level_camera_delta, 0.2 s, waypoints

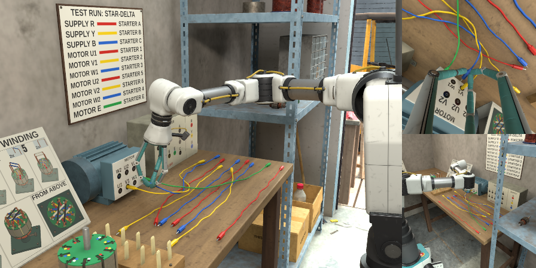R -161 469 1123, -20 97 10, -28 4 -96, 6, tips 0 -12 199, 7 6 198, -3 6 197. Base. Camera 533, 0 27 96, 100 1 0

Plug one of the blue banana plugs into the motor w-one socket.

R487511510499505501494t500514496i488491495m510490495 B500500500
